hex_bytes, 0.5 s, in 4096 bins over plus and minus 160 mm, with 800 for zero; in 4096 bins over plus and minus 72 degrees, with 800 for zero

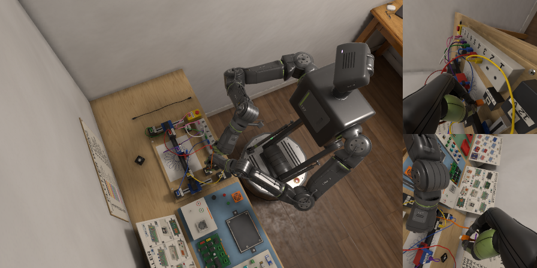R 92 1097 395, -58 80 15, -7 14 -99, 0, tips 16 37 124, 16 59 125, 7 45 62, -10 43 56, -22 42 51. L 73 1341 370, -58 75 -30, 41 -5 -91, 0, tips 15 -41 125, 17 -52 126, 7 -44 65, -10 -42 58, -22 -41 52. Base. Camera 1424, 3 92 38, 100 -3 0

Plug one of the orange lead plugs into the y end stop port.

81D806837800800800FFF7EE7FE8028008008008008008008008008008008008008277F2838813801816FFF800800800800800800800800800800800800800800800800800800
